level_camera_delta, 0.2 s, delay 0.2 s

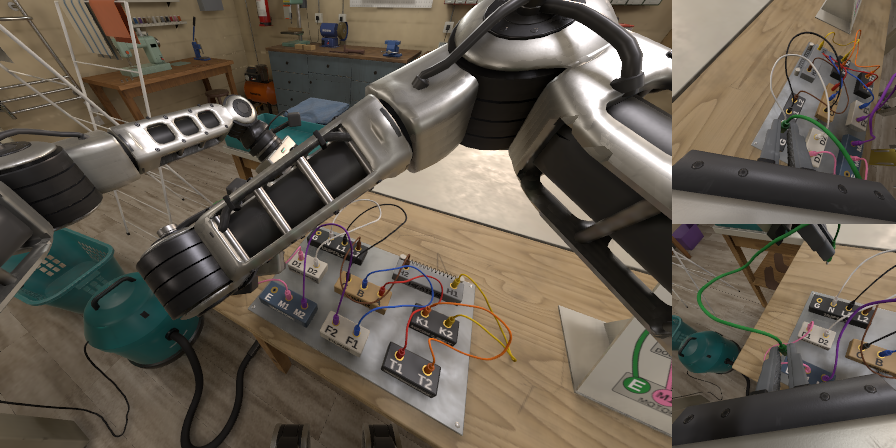R -136 315 244, -9 74 66, 99 0 14, 11. L -57 316 426, 66 74 -14, -21 0 -98, 11. Base. Head 0 45. Camera 1293, 0 71 71, 100 0 0

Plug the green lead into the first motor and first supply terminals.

R499582499500508500489 L500582500500500500489 B500500500
